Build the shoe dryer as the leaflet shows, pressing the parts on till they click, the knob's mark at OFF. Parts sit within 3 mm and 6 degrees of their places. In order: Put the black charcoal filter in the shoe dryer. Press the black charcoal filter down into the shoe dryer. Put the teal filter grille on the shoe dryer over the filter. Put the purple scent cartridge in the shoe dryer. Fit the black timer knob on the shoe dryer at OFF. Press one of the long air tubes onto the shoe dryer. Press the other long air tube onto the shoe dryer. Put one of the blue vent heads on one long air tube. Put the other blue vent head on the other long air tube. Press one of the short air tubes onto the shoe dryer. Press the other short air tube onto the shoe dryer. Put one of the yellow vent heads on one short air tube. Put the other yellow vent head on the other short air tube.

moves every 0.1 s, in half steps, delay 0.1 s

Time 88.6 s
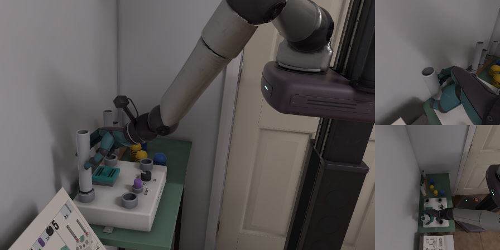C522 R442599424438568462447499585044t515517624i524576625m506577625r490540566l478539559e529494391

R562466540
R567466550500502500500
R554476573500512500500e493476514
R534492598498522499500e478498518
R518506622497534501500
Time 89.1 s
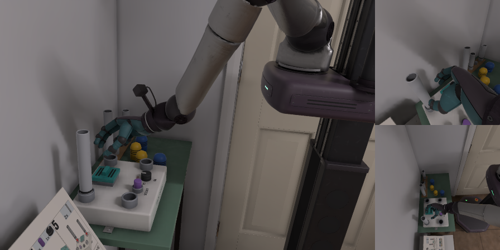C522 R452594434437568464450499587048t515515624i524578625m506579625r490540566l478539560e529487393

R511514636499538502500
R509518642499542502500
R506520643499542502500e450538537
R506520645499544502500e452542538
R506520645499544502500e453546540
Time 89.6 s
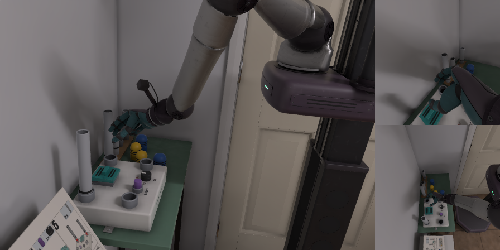C522 R453597462429567481475500597048t515515624i524578625m506579625r490540566l478539560e520491399

R504520644501544503500
R503520640499542502500
R494520626500538500500
R481522604500530500500
R457526569500520500500
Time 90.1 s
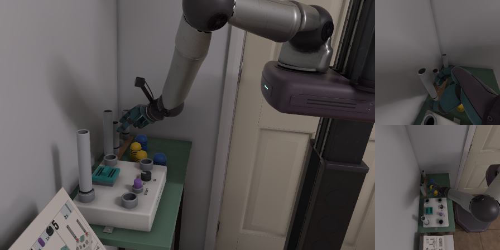C522 R452601490426567502503500600048t515515624i524578625m506579625r490540566l478539560e510500408

R440532540e491570507
R437530521
R445526509
R464516506
hold
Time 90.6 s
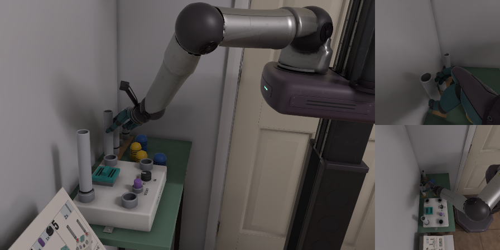C522 R441607497426567507510500600048t515515624i524578625m506579625r490540566l478539560e508512411

hold
hold
hold
Rt500505500i500496500m500495500
hold
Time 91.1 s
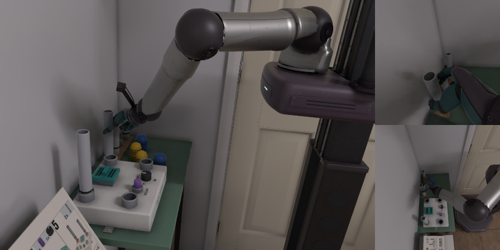C522 R439608498426567507510500600048t515515624i524578625m506579625r490540566l478539560e508514411

Rt500505500i500496500m500495500
Rt500504500i500496500m500495500
Rm500495500
Rt500503500i500497500m500495500
Rt500503500i500497500m500495500
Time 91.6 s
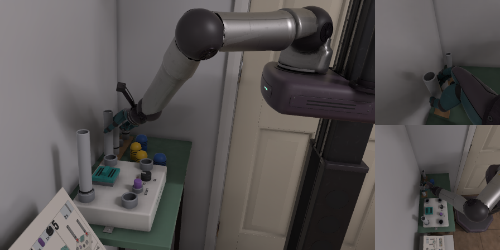C522 R439608498426567507510500600034t515522624i524572625m506570625r490540566l478539560e508514411

R502498501t500503500m500495500
Rt500503500i500497500m500495500
Rt500499500i500497501m500501500
Rm500501500
Ri500496500
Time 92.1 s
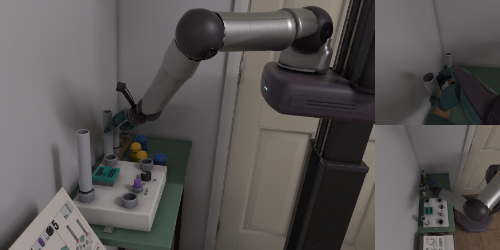C522 R439608497426567507510500600029t515523624i524568625m506567626r490540566l478539560e508514411

Ri500494500
Ri500494500
Rt500506499i499498499m500497499
Rt501517496i499495497m500492497r500500497l501500498
Rt502526493i498491496m499488495
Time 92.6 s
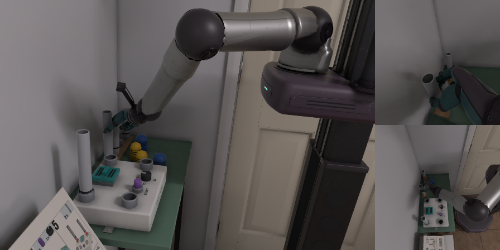C522 R439608497426567507510500600028t515522624i524565626m506566625r490540566l478539560e508514411

Rt503526492i498488496l501501497
R501494503t503524493i498487496m499489496r500500497l501500497
R503476503m500489496
R503454503r500500497l500500498
R503436499500498500500r500500497l500500498
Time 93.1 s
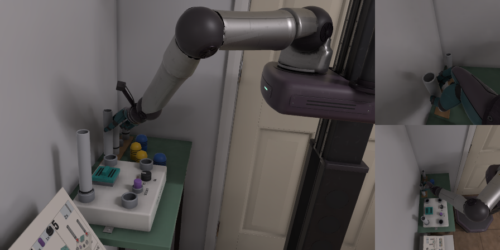C522 R439606498426567507510500600024t515525624i523565625m506565624r491540562l479539556e508514411

R505426493500496500500
R512422473500490500500r500501497l500501498
R521422450500482500500
R529422428500476500500e532390488
R533426416499472502500t502525492r499501498l500501498e540396485
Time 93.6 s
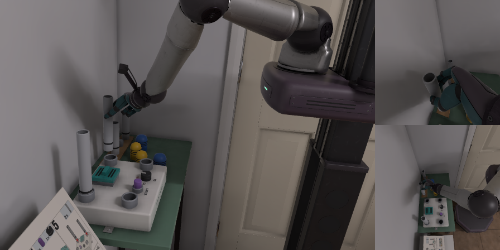C522 R441592492426567503503500600024t515525624i523565625m506565624r491541558l479540553e509497412

R534440408499470502500
R534458410499472502500
R527490429500478500500r500502499l500501499
R519516456
R510522478
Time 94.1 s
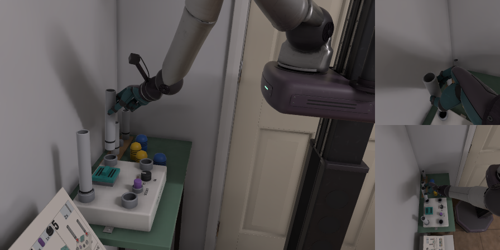C522 R447583475426567490486500599024t515525624i523565625m506565624r490542556l478542551e517480408

R505516491
hold
hold
hold
R499500504497498497500
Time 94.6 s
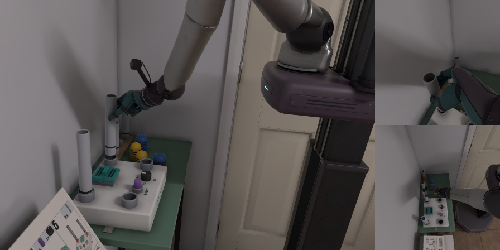C522 R448585473426567488484500599024t515525624i523565625m506565624r490543556l478542551e517482407

R494504504496498494500
R494510504
R497518503
R499526502
R501532503
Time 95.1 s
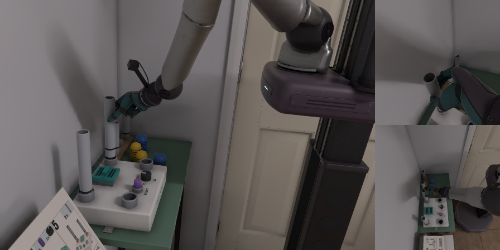C522 R447588473428568487483502599024t515525624i523565625m506565624r490543556l478542551e515482409

R502534501
R502534501
R502524501
hold
hold
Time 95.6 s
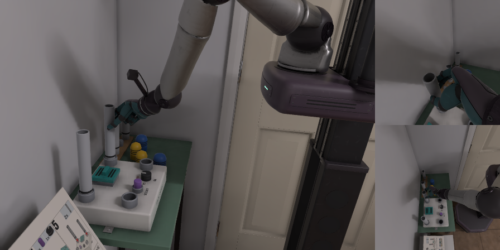C522 R447594473428568486483502599024t515525624i523565625m506565624r490543556l478542551e513488409

R503500503
hold
Rt501524492m500490496
R502500501t503536486i498482494m499485494l500500501e503506493
R501506503t504542481i497478492m499482492
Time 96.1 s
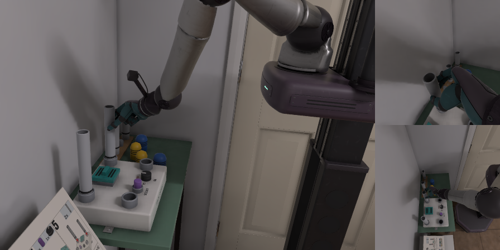C522 R447594473428568486483502599024t515525624i523565625m506565624r490543556l478542551e513488409

R501512503t505543480i497477491m499480491
R504520501i497476491m500479491l501500500
R504526501
R504532501
R502532501t503543479m497479490
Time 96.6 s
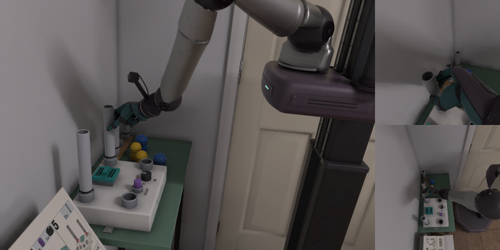C522 R447596473428568487483501599023t518526624i527564625m509564625r490543556l478542551e512490409

hold
hold
hold
Rt501534487i494482494m498484493
R500526500t500512497i497494498m499494498
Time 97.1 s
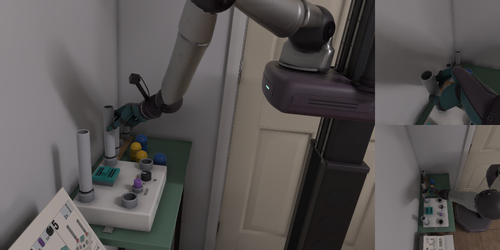C522 R447596473427567486483501599023t520526624i528564625m508565625r490543556l478542551e512492409

Rt500499500i500501500m500501500
Rt499497500i501503500m500503500
Rt498495500i501504500m501505500
Rt496492500i500510499m500511500r500498504l500498502
R504498501t495494500i497508500m499509500l500499503
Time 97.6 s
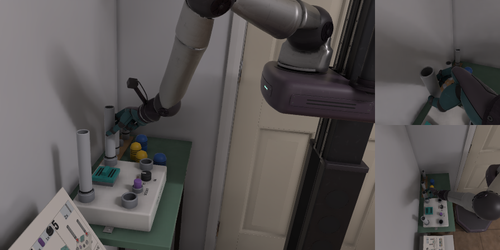C522 R447600473428568486483502599032t520522624i529569625m508569625r490543556l478542551e511494409

Rt496497500i496505500m498505500r500498507l500499504
Rt498501500i496501500r500500504l500499503
Rt499502500i498499500m499499500r500500502l501497504
Ri499499500r500500502l501499504
Rl501499503
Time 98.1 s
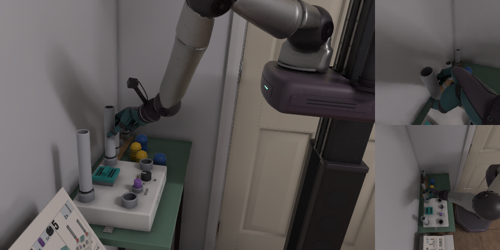C522 R447600473428568487483502599042t516518624i524575625m506575625r490541562l479539557e511494409

Rr500500502
Rr500500502l500500501
hold
R514494503t500496500i500504500m500504500r500499501
R536484507
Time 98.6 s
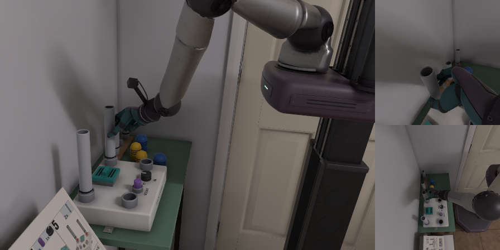C522 R447600473428568487483502599041t515519624i524575625m506575625r490541565l479539559e511494409

R558474511
R574470515e507466503
R583482523501498498500t500492500i500508500m500507500e501482509
R588508533501492496500e483508522
R592534545501486496500e463542535
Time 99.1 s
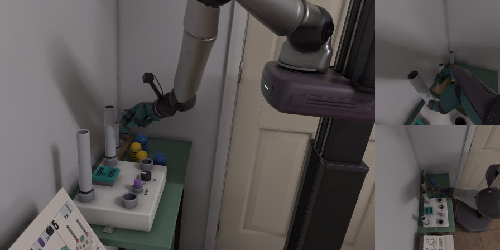C522 R459596476429569486483501598055t515512624i524582625m506582625r490540566l479539559e512489409

R593556554502482494500e451576550
R597570560502480494500e451608552
R598576562502478494500e454628555
R598578562502478494500e463638559
R597576560502478494500e475644561
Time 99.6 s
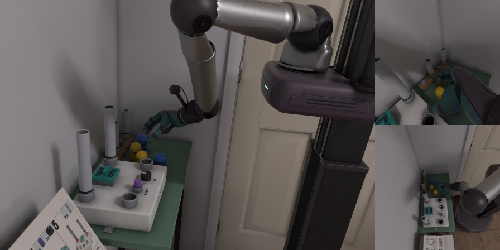C522 R477608487433572479470500595063t515507624i524586625m506586625r490540566l479539559e504503418

R587570554500480494500e485630558
R573556544500484496500e494610549
R550538532
R529522519501494498500
hold
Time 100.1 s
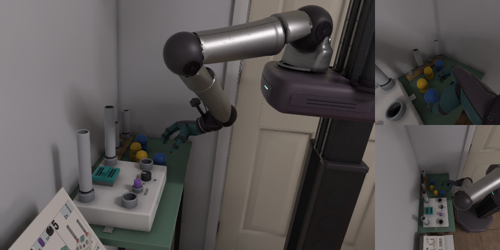C522 R492620496438574472460501592063t515507624i524586625m506586625r490540566l479539559e501528428

hold
hold
hold
R491520497
R479542492501500503500
